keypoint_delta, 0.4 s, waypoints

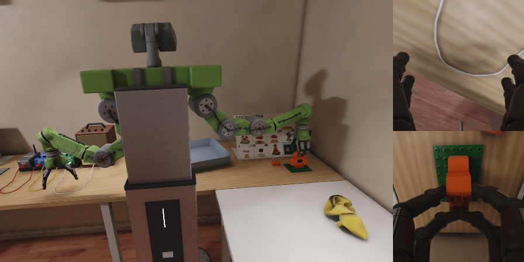R 589 571 1170, 4 100 1, -12 -1 99, 24, tips 19 -19 146, 18 21 146, -18 5 140, -18 -5 141. L -750 608 1011, 0 100 0, 82 0 58, 126, tips 18 74 147, 18 -74 147, -18 -74 147, -18 74 147. Base. Camera 673, -1 33 94, 100 4 0

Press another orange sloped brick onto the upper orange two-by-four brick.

R500501501501500493499501502t500498500i500501500m500501500r500499500 L500500500500500499500500499 B500500500
